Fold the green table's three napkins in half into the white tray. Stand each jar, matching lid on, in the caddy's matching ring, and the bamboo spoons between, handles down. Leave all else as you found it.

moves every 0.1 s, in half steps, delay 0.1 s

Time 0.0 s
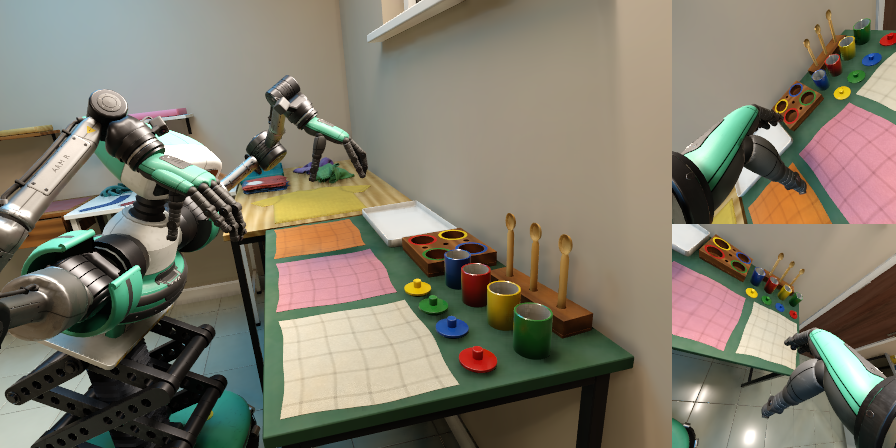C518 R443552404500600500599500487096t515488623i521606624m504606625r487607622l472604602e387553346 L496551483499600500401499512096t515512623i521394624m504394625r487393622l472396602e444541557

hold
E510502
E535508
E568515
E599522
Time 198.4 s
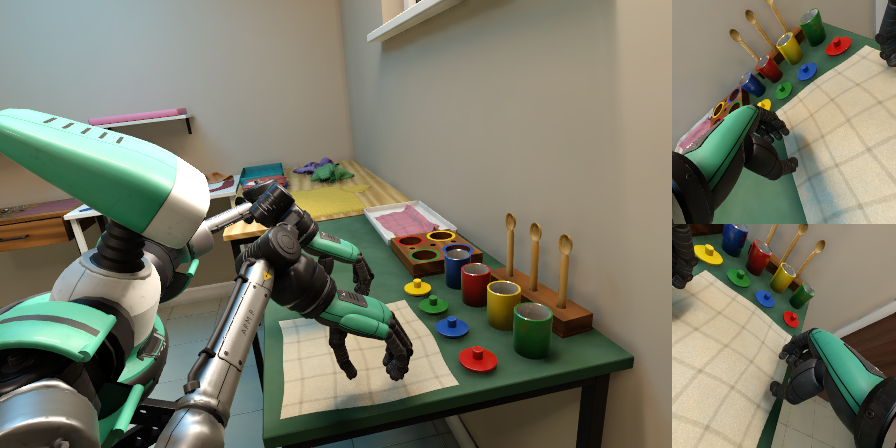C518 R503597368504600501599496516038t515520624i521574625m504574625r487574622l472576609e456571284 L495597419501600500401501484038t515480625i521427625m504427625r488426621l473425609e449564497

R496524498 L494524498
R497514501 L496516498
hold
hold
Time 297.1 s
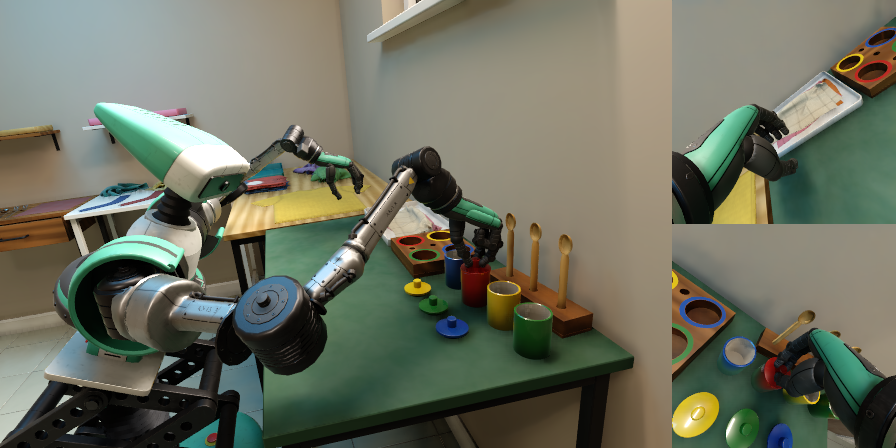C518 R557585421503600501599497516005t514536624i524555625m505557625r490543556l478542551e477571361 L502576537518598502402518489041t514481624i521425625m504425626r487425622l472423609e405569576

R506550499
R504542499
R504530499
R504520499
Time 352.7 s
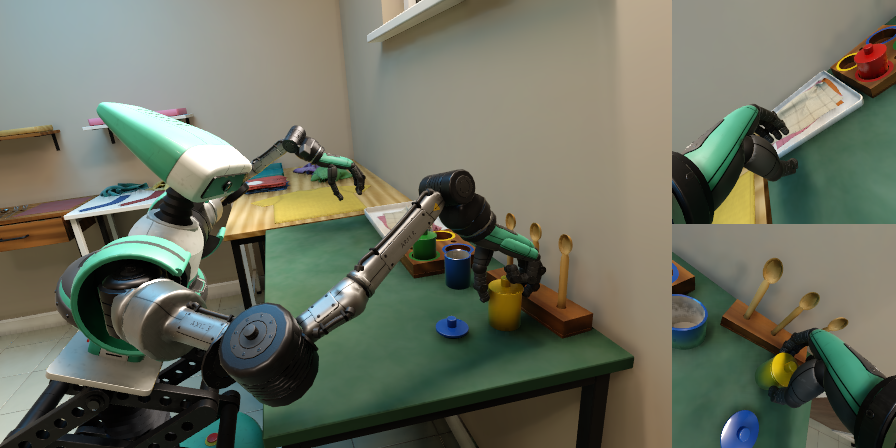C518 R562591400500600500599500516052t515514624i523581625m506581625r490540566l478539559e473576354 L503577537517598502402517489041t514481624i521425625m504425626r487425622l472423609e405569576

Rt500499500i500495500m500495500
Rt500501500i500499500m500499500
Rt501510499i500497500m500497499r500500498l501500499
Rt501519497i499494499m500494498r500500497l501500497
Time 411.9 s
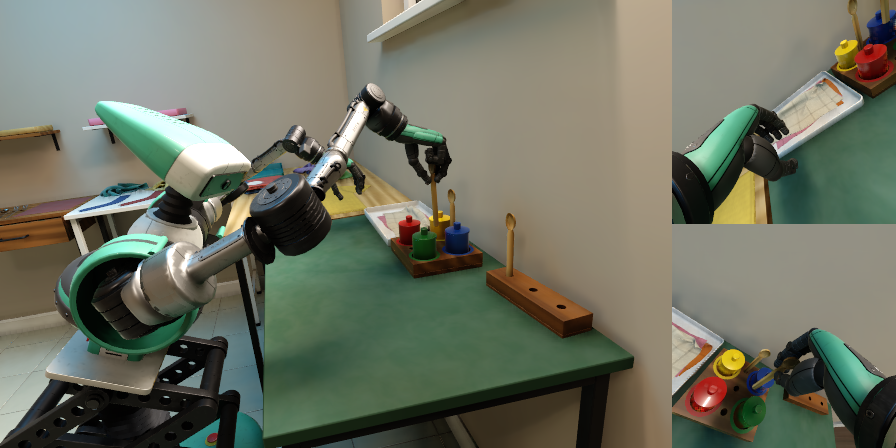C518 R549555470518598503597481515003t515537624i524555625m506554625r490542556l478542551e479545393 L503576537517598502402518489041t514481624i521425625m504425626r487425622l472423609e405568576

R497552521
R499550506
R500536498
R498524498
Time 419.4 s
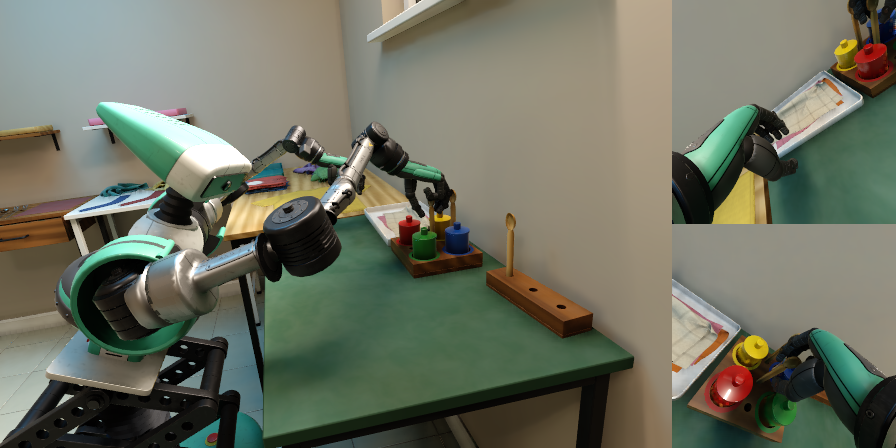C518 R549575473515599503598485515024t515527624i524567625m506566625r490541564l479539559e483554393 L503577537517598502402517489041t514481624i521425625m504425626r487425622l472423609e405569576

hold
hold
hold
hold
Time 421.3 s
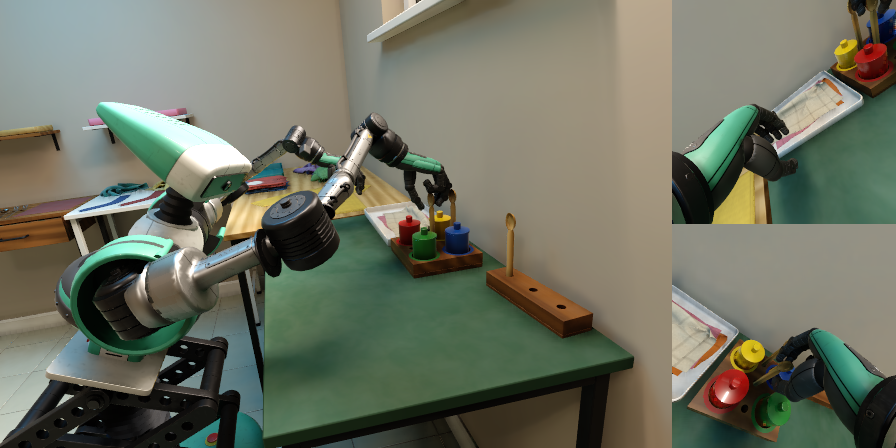C518 R549570473514599503598485515024t515527624i524567625m506566625r490541566l479539559e482552395 L503577537517598502402517489041t514481624i521425625m504425626r487425622l472423609e405569576

R500466500
R498464500
R498462500
R500464500
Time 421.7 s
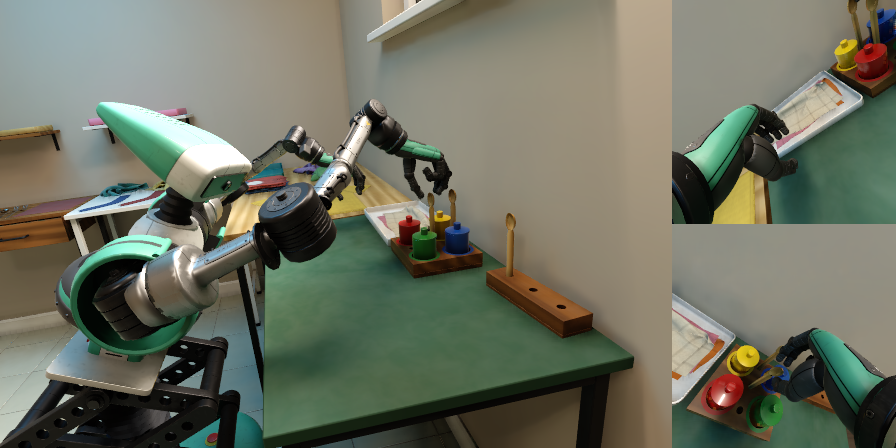C518 R549563473514599503598485515024t515527624i524567625m506566625r490541566l479539559e481549397 L503577537517598502402517489041t514481624i521425625m504425626r487425622l472423609e405569576

R500478500
hold
hold
R503496491
R509494480500500498500
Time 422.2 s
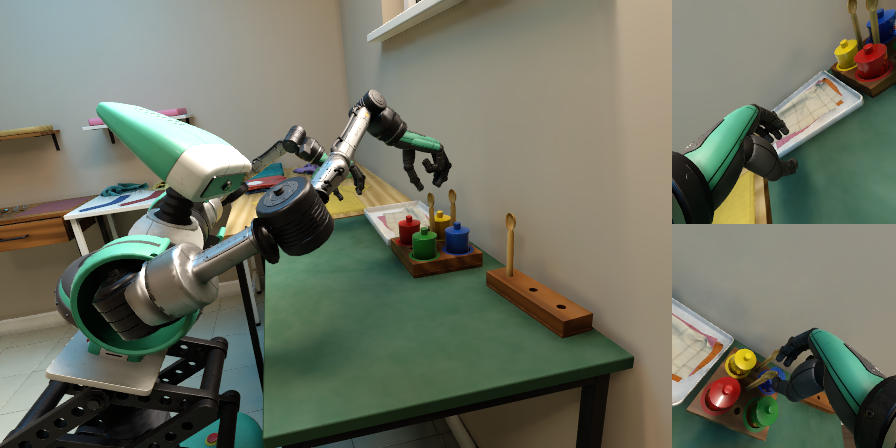C518 R549559473514599503598485515024t515527624i524567625m506566625r490541566l479539559e480547398 L503577537517598502402517489041t514481624i521425625m504425626r487425622l472423609e405569576

R517494463e500500474
R525494450499500496500e498500460
R533494436501500496500e501506453
R538496430501500496500e501510451
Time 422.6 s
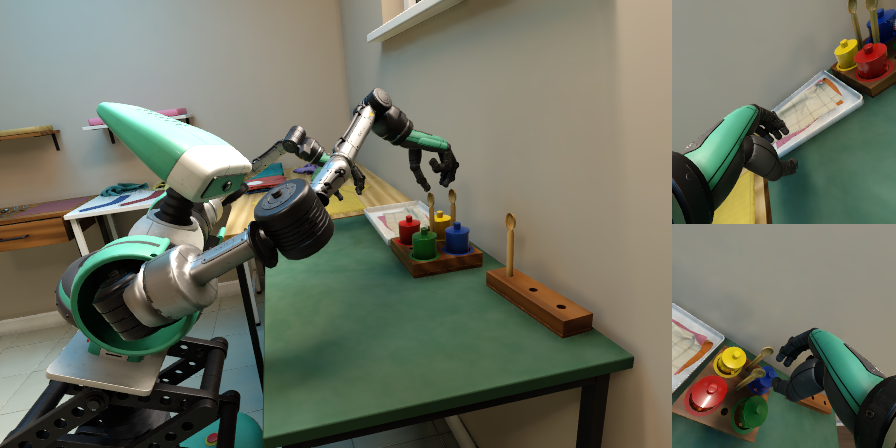C518 R552558466516599502597484515024t515527624i524567625m506566625r490541566l479539559e480547393 L503577537517598502402517489041t514481624i521425625m504425626r487425622l472423609e405569576

R544498427501500496500e499512454
R546500426501500494500e500514458
R546500428e499512464
R546498426501500496500e497508466
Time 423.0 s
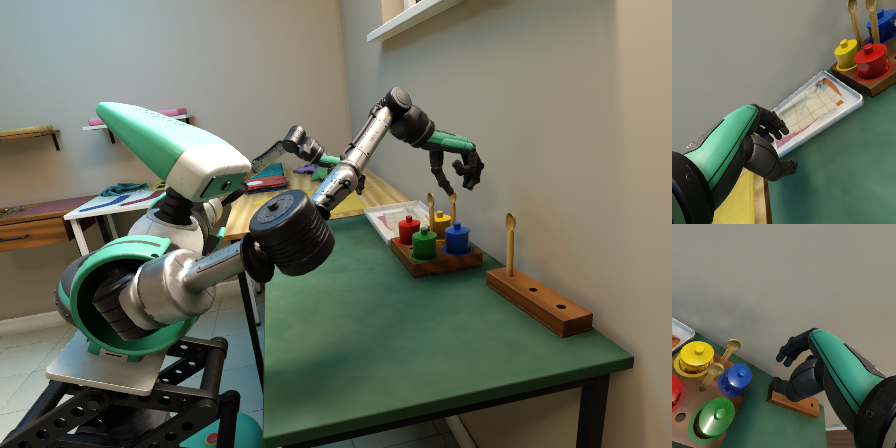C518 R561558451520598503597480515024t515527624i524567625m506566625r490541566l479539559e480550384 L503577537517598502402517489041t514481624i521425625m504425626r487425622l472423609e405569576

R543498425501500496500
R541502425501500494500
R535508434
R525512448
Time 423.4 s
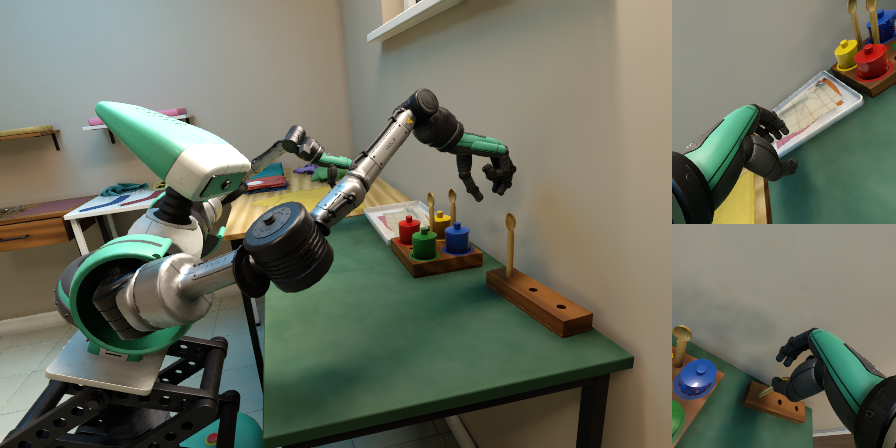C518 R570558435523597504596477515024t515527624i524567625m506566625r490541566l479539559e480552377 L503576537517598502402518489041t514481624i521425625m504425626r487425622l472423609e405568576

R513516468500500498500
R506518485
R501512494
hold
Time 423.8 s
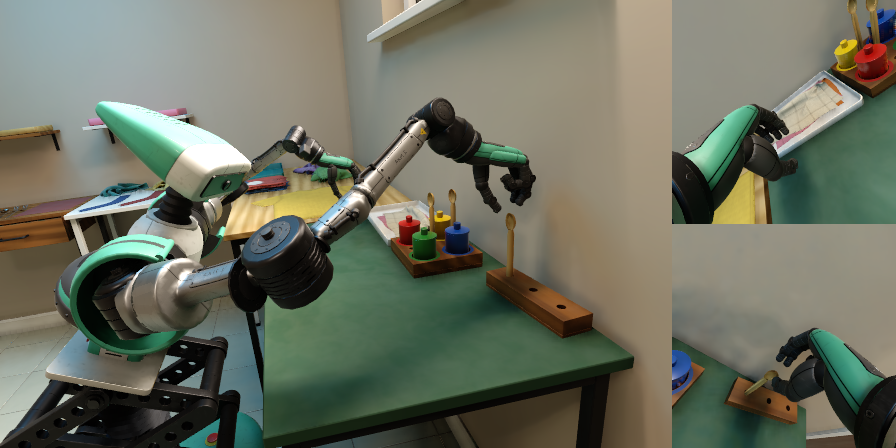C518 R574561427524597504596476515024t515527624i524567625m506566625r490541566l479539559e479555372 L503577537517598502402517489041t514481624i521425625m504425626r487425622l472423609e405568576

hold
R500508500
R500520500
R500528500
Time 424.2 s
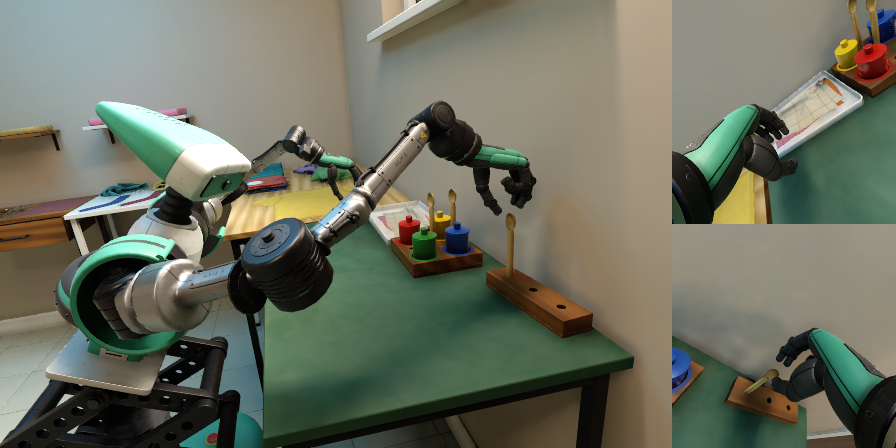C518 R574562427524597504596476515024t515527624i524567625m506566625r490541566l479539559e479556372 L503577537517598502402517489041t514481624i521425625m504425626r487425622l472423609e405568576

R498530500
R498534500
R498536500e498510486
R500534500
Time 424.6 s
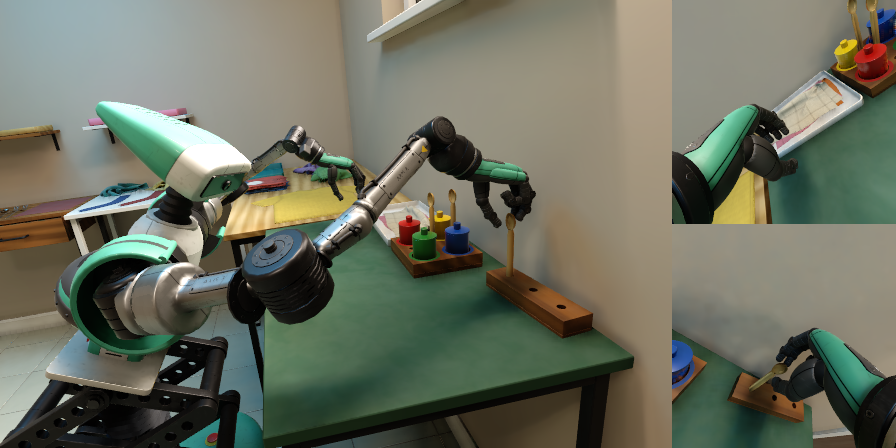C518 R574569427524597504596476515024t515527624i524567625m506566625r490541566l479539559e479559369 L503577537517598502402517489041t514481624i521425625m504425626r487425622l472423609e405568576

R500528500
R500522500
R498516500
hold
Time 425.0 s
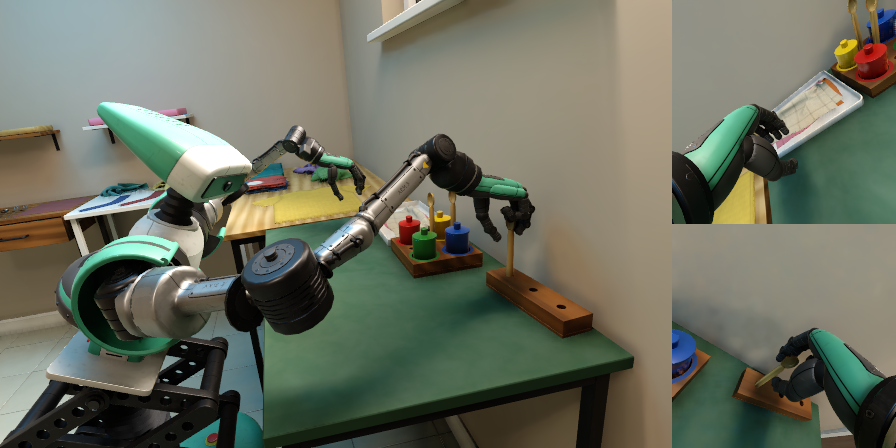C518 R574576427524597504596476515024t515527624i524567625m506566625r490541566l479539559e479561367 L503577537517598502402517489041t514481624i521425625m504425626r487425622l472423609e405569576

R500502500
hold
Rt500504500i500495500m500495500
hold
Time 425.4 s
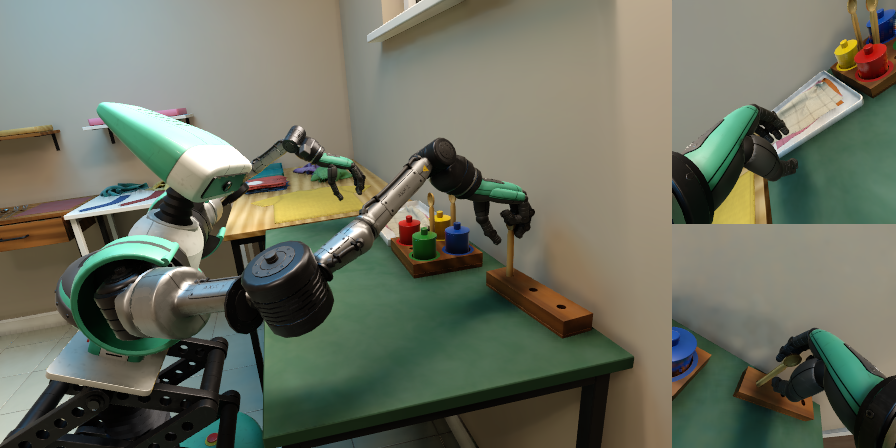C518 R574577427524597504596476515024t515527624i524567625m506566625r490541566l479539559e479562367 L503577537517598502402517489041t514481624i521425625m504425626r487425622l472423609e405569576

Ri499495500m500495500
Rt499503500i499494500m500495500
Rt499503500i500495500m500495500
Ri500494500m500495500
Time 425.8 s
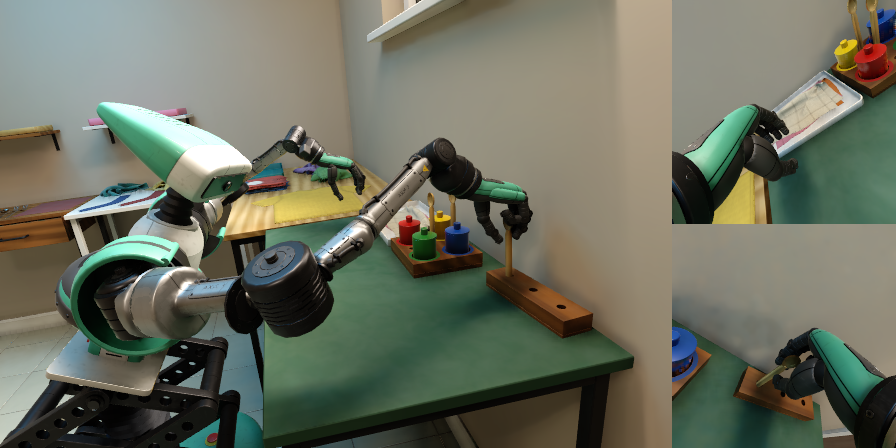C518 R574577427524597504596476515013t515532624i523560626m506560625r490541566l479539559e479562367 L503577537517598502402517489041t514481624i521425625m504425626r487425622l472423609e405569576

Rt500503500i500494500m500495500
Rt500503500i500494500m500495500
Rt500502501i500495500m500495500
Rt501503499i499498499m500499499
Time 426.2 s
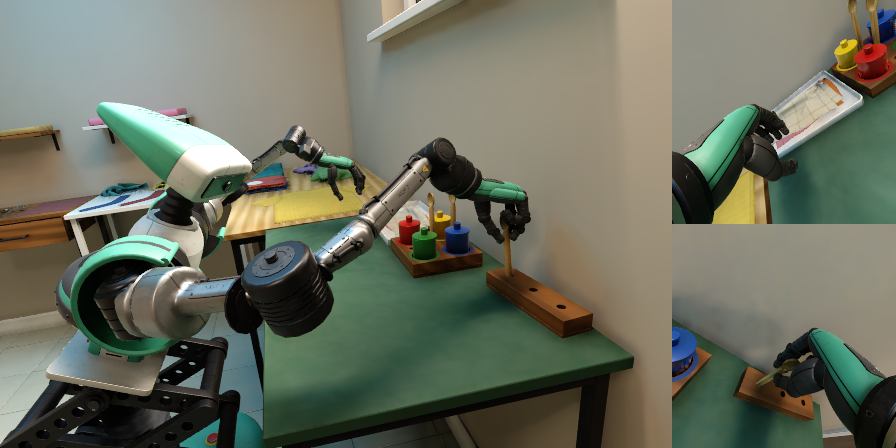C518 R574577427524597504596476515005t515533624i524554626m507555626r490541566l479539559e479562367 L503577537517598502402517489041t514481624i521425625m504425626r487425622l472423609e405569576

Rt501508498i499496498m499497498r500500498l500500499
Rt502513495i498495497m499496497r500500497l501500497
Rm499495497
Rt501513496i498492497m500493497r500500497
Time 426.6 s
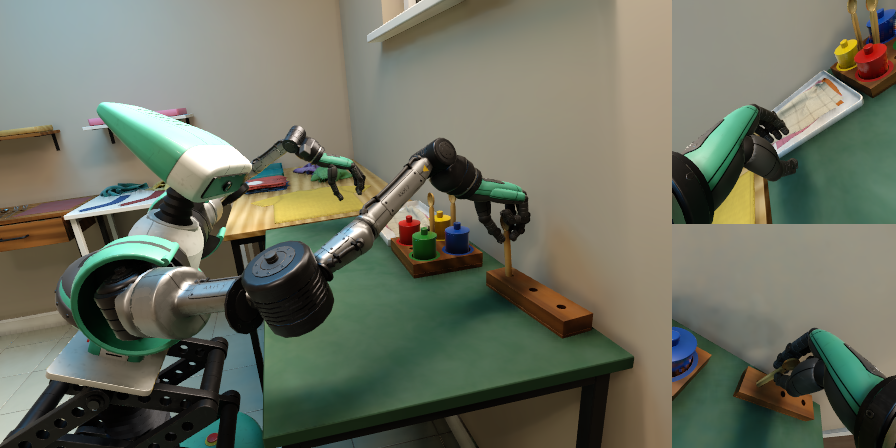C518 R574577427524597504596476515003t515536624i524554626m506554625r490541564l479539557e479562367 L503577537517598502402517489041t514481624i521425625m504425626r487425622l472423609e405569576

Rr500500497l500500498
Rt501511497m500494498l500500498
Rt501512496r500500497l500500498
R500496498l500501498
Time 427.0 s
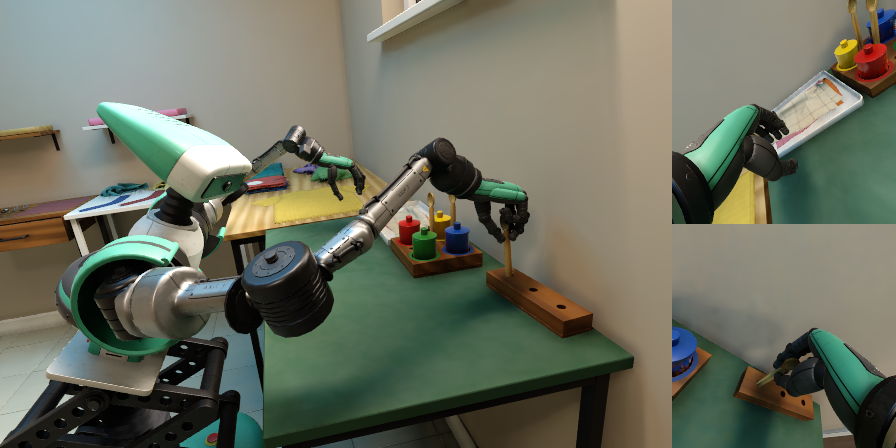C518 R574577427524597504596476515002t515535624i524553626m506553625r490540560l479539555e479562367 L503577537517598502402517489041t514481624i521425625m504425626r487425622l472423609e405569576

R500494498r500501497l500501498
R498490500
R498486500l500501498
R500484500r499501498
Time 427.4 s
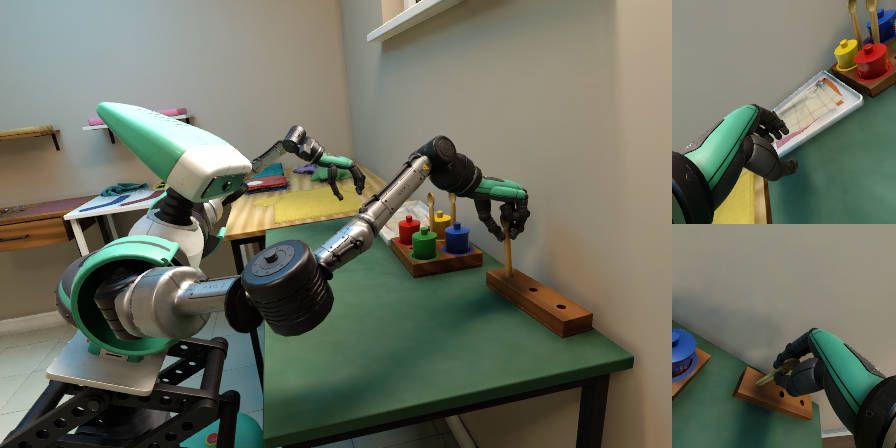C518 R574575427524597504596476515002t515536624i524553626m506553625r491541558l479540553e479561367 L503577537517598502402517489041t514481624i521425625m504425626r487425622l472423609e405569576

R500482500
R498478500
R498476500
R500474500
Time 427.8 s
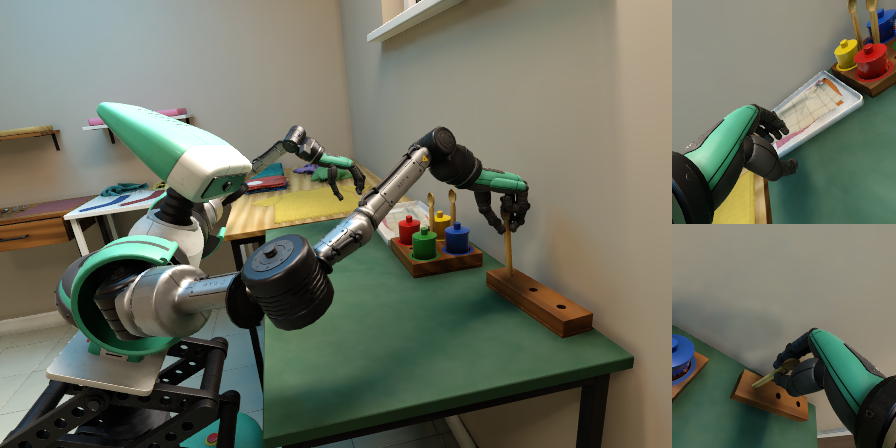C518 R574571427524597504596476515002t515536624i524553626m506553625r490542556l478541551e479560368 L503577537517598502402517489041t514481624i521425625m504425626r487425622l472423609e405569576

R500472500
R494468503
R482464505
R468462513500500502500
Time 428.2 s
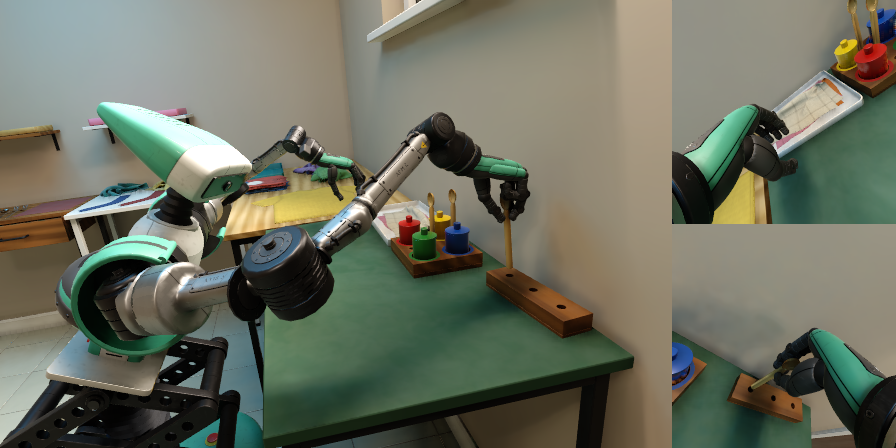C518 R573566428524597504596476515002t515536624i524553626m506553625r490542556l478541551e479558370 L503577537517598502402517489041t514481624i521425625m504425626r487425622l472423609e405569576

R450462520e491476493
R438462530498500502500
R428464535499500504500
R426470544
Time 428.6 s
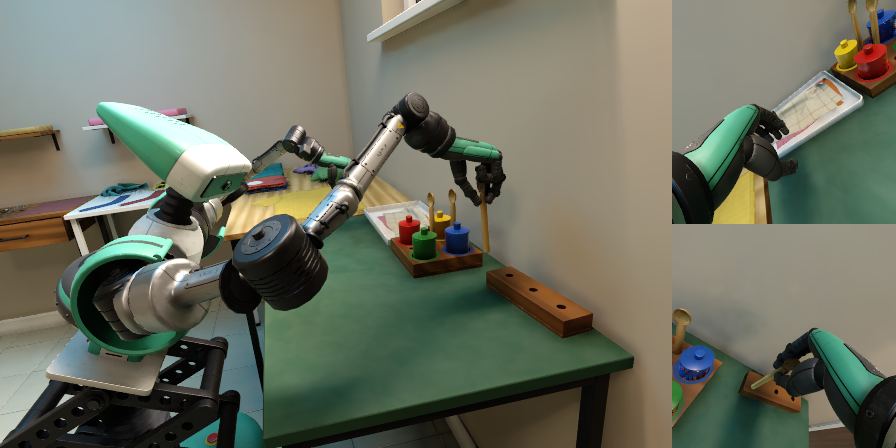C518 R563558433523597504596477515002t515536624i524553626m506553625r490542556l478541551e478553369 L503576537517598502402517489041t514481624i521425625m504425626r487425622l472423609e405569576

R427474549
R429476555499500504500
R432480561e500474528
R441484567499500504500e502474538
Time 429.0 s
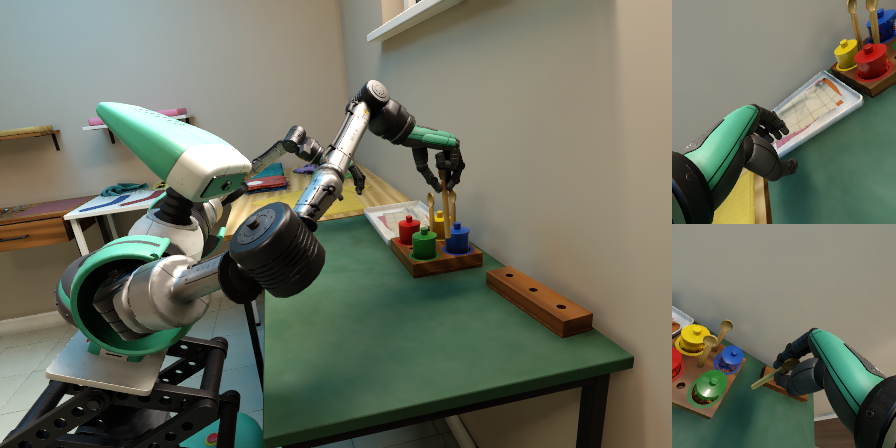C518 R547552444520598504597479515002t515536624i524553626m506553625r490542556l478541551e477550371 L503577537517598502402517489041t514481624i521425625m504425626r487425622l472423609e405569576

R452490574499500504500e503476548
R465496576e506482556
R475500573499500504500e505484558
R482502565
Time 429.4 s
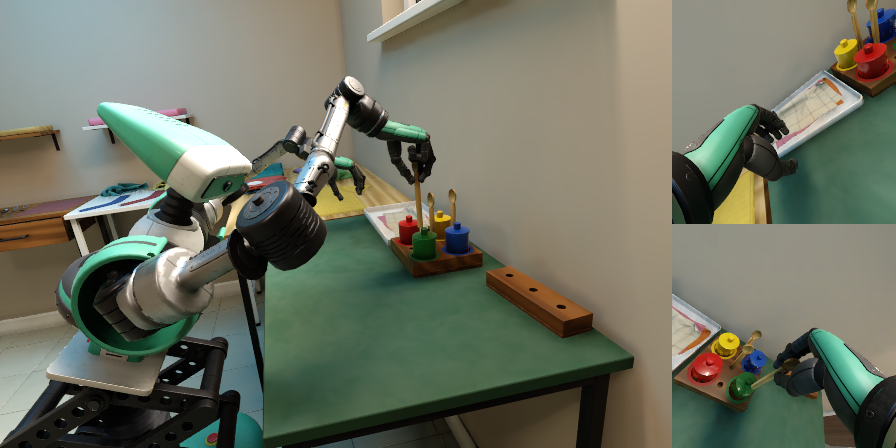C518 R538551459518598503597482515002t515536624i524553626m506553625r490542556l478541551e478545381 L503577537517598502402517489041t514481624i521425625m504425626r487425622l472423609e405569576

R488508554500500502500
R494512541500500502500
R496520527
R498528514
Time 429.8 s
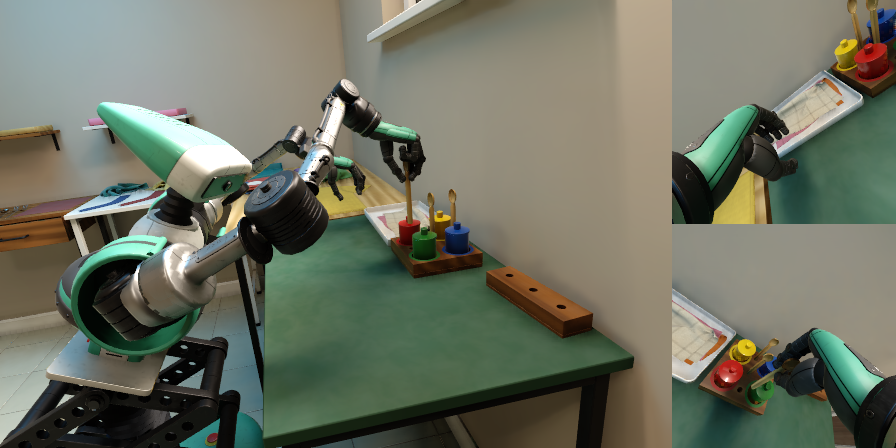C518 R536553470516599502597484515002t515536624i524553626m506553625r490542556l478541551e478543390 L503577537517598502402517489041t514481624i521425625m504425626r487425622l472423609e405569576

R499534504
R500538500
R500540498
R498536500e504514485
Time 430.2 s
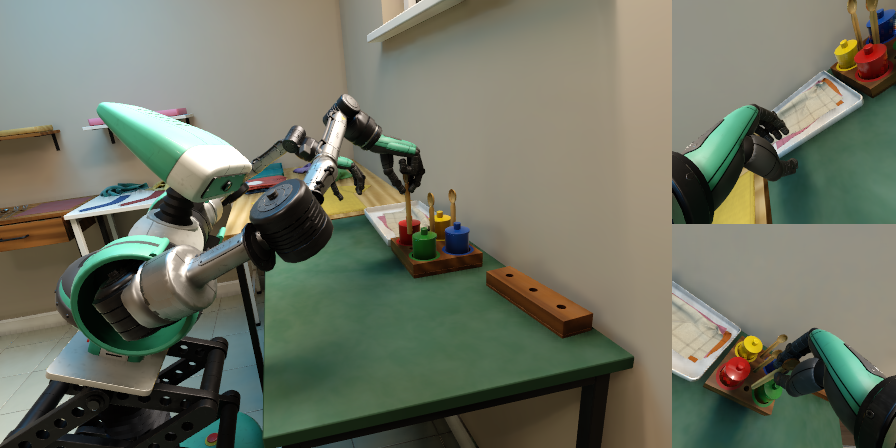C518 R536560471516599502597484515002t515536624i524553626m506553625r490542556l478541551e480546390 L503577537517598502402517489041t514481624i521425625m504425626r487425622l472423609e405569576

R498532500e502508488
R500522498
R500518498
R500512500
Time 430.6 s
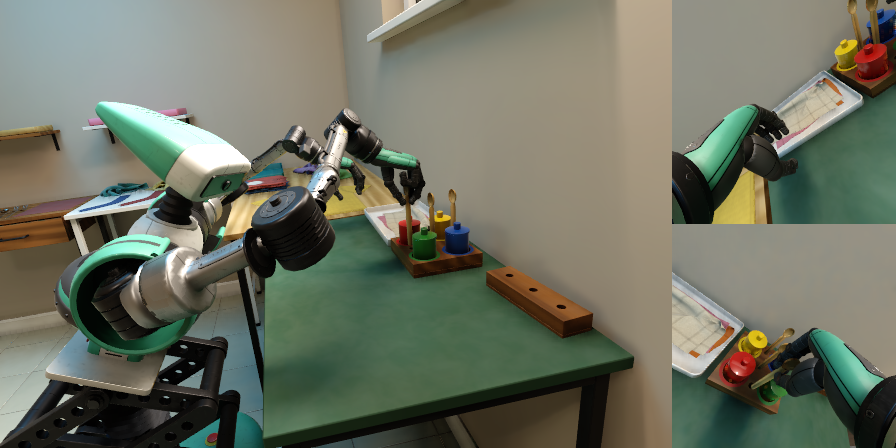C518 R536566471516599502597483515002t515536624i524553626m506553625r490542556l478541551e481549388 L503577537517598502402517489041t514481624i521425625m504425626r487425622l472423609e405568576

hold
R500502500
hold
hold
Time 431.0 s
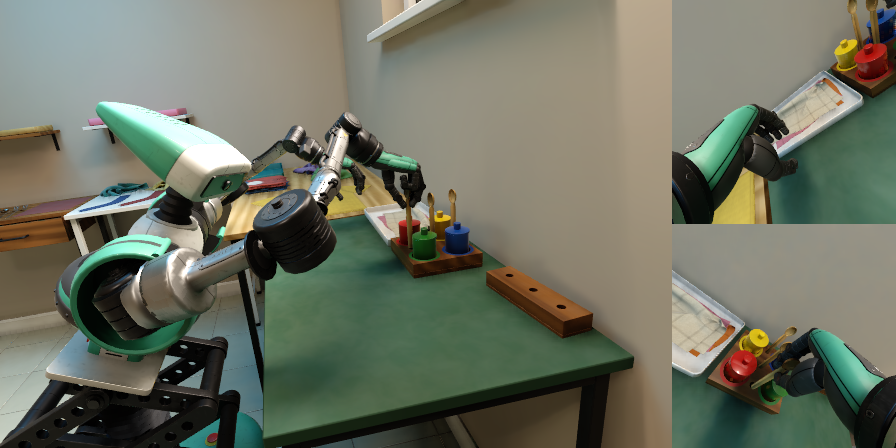C518 R536568471516599502597484515002t515536624i524553626m506553625r490542556l478541551e481550388 L503577537517598502402517489041t514481624i521425625m504425626r487425622l472423609e405568576

hold
R498498502502500498500
R501500504
hold
R500502502
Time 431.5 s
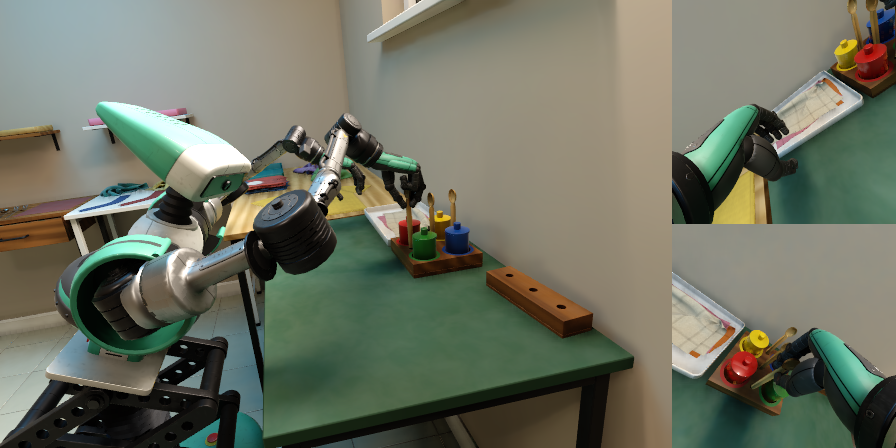C518 R536568472517598503597483515002t515536624i524553626m506553625r490542556l478541551e481550388 L503577537517598502402517489041t514481624i521425625m504425626r487425622l472423609e405568576

hold
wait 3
R500500498t500512496r500501500l500501499
R502502498
hold
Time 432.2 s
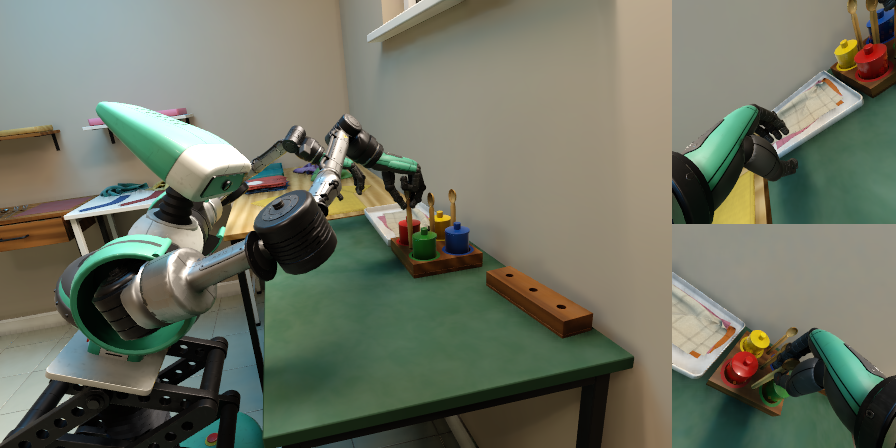C518 R536569472517598503597483515002t515536624i524553626m506553625r490542556l478541551e481550388 L503577537517598502402517489041t514481624i521425625m504425626r487425622l472423609e405568576

R500504500
R498506500
R498508500
R500508500
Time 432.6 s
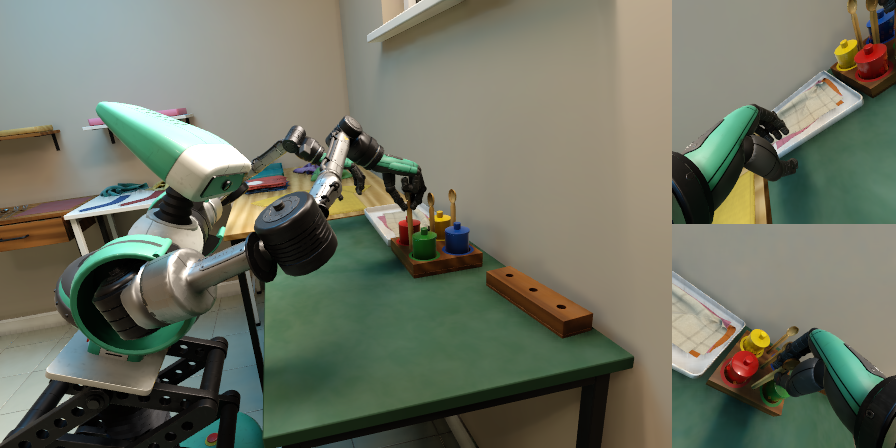C518 R537570472517598503597483515002t514536624i524553626m506553625r490543556l478542550e481551387 L503577537517598502402517489041t514481624i521425625m504425626r487425622l472423609e405568576

R500510498
R500512498
R500512500
R500510500
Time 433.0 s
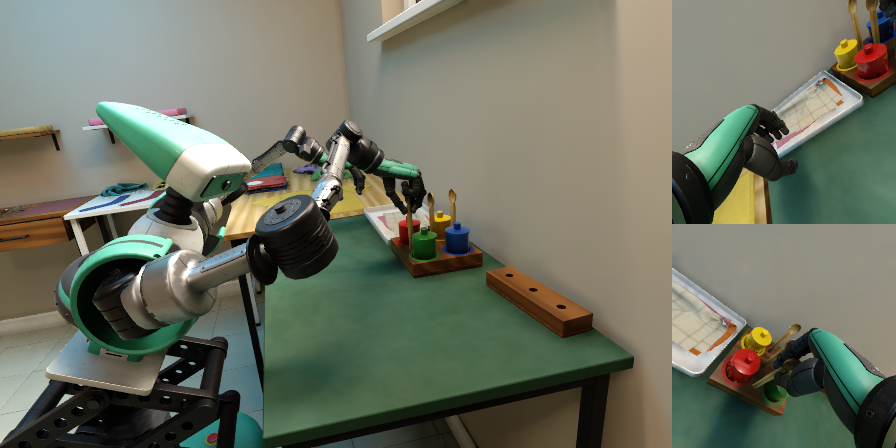C518 R537572472517598503597482515002t514536624i524553626m506553625r490543556l478542550e481552387 L503577537517598502402517489041t514481624i521425625m504425626r487425622l472423609e405568576

R498510500
R498510498
R500510500
R500508500
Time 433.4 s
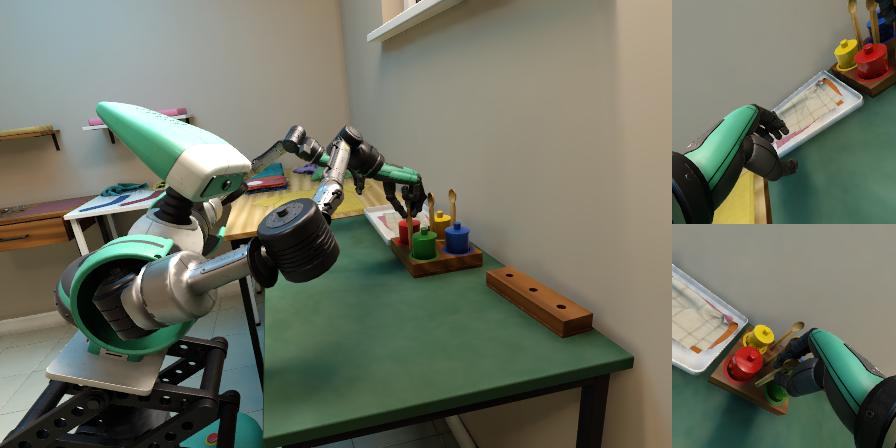C518 R536574472517598503597482515002t514536624i524553626m506553625r490543556l478542550e482553386 L503577537517598502402517489041t514481624i521425625m504425626r487425622l472423609e405568576

R500508500
R500498500
R500498500
hold
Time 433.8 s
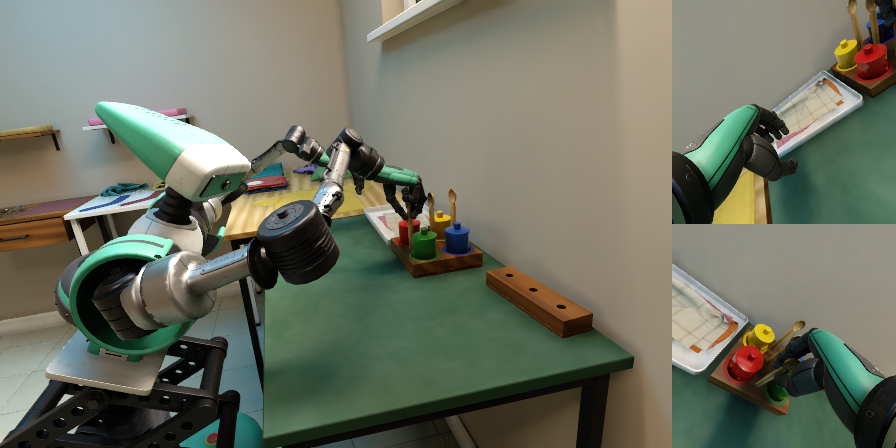C518 R537575472517598503597482515002t514536624i524553626m506553625r490543556l478542550e482553386 L503576537517598502402518489041t514481624i521425625m504425626r487425622l472423609e405568576

hold
hold
hold
Rt500507498i499496498m500497498
Rt500501500i500499500m500499500
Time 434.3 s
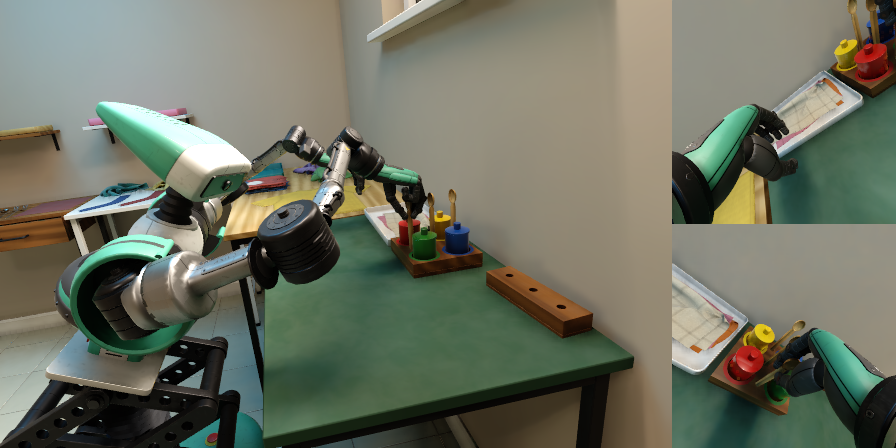C518 R537575472517598503597482515002t514536624i524553626m506553625r490543556l478542550e482553387 L503577537517598502402517489041t514481624i521425625m504425626r487425622l472423609e405569576

R498500498t500499500i500501500m500501500
Rt500498500i500502500m500502500
Rt500498500i499502500m500502500
Rt500497500i500503500m500503500
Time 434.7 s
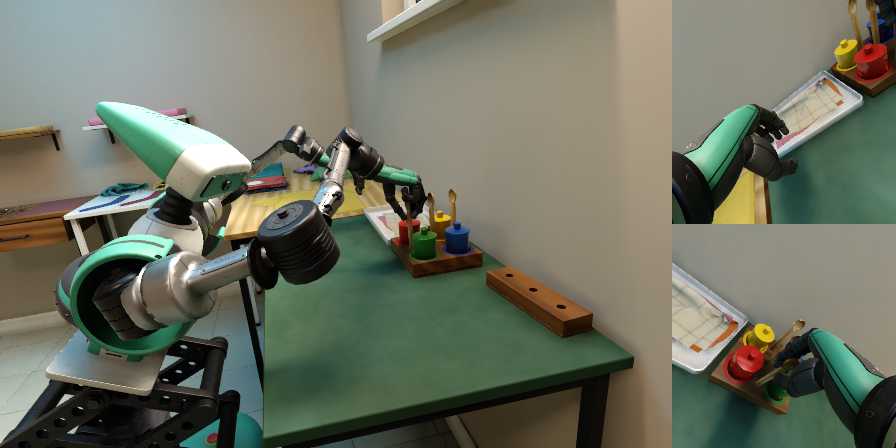C518 R536575472517598503597482515006t514534624i525555626m506555626r490543556l478542550e482553386 L503577537517598502402517489041t514481624i521425625m504425626r487425622l472423609e405568576

R500498500t500492500i500512500m500511500r500498502l500499501
Rr500499504l501498505
Rt501495500i499508500r500497505l500498504
Rt501500500r500499506l501498506
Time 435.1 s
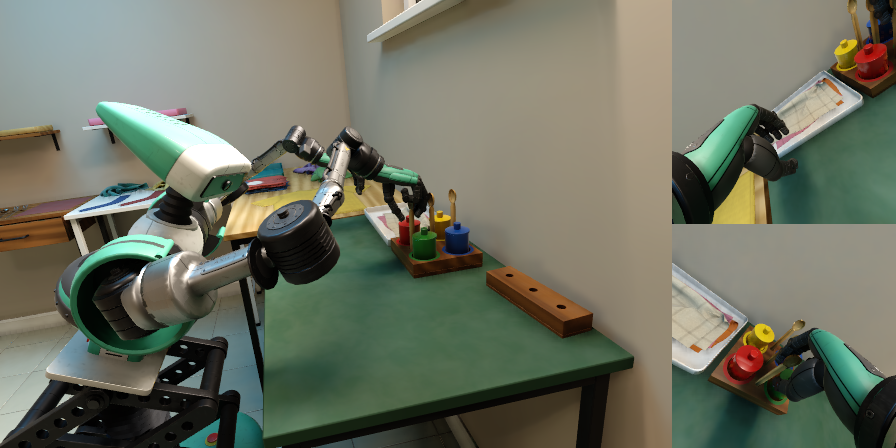C518 R536575472517598503597483515023t514527624i524565626m506565626r490541559l478540553e482553386 L503577537517598502402517489041t514481624i521425625m504425626r487425622l472423609e405568576

hold
Rr500501503l501500504
Rr500500502l501500502
Rr500500502l500500502
